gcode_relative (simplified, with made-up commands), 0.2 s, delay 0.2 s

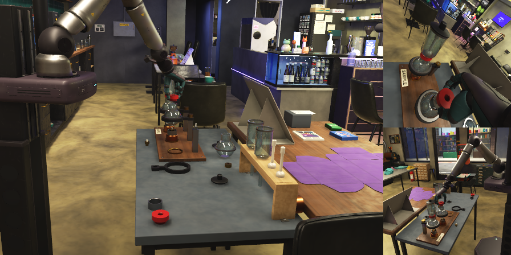R 398 482 235, -1 1 -100, 57 82 0, 43, tips 15 18 124, 24 75 125, 6 77 125, -10 42 59, -21 41 54. Base. Camera 597 -1229 544, -6 96 -26, 100 7 3

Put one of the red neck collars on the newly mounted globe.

G91 G1 X-0.7 Y0.2 Z-6.2 A0.0 B0.0 C0.0 S28.0
